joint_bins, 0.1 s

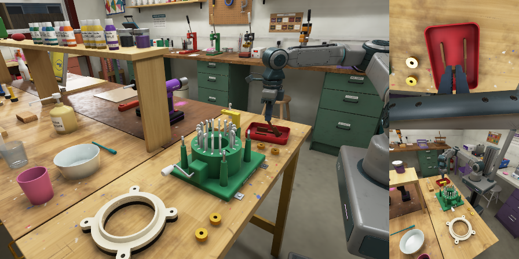R joints 90 79 97 122 -77 90 -145, 413 -217 944, 0 0 -100, -4 -100 0, 5. Torso joints 532. Camera 316 643 1312, 39 -80 -44, -91 -42 -4

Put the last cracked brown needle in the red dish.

124 131 123 125 123 126 128 46 128
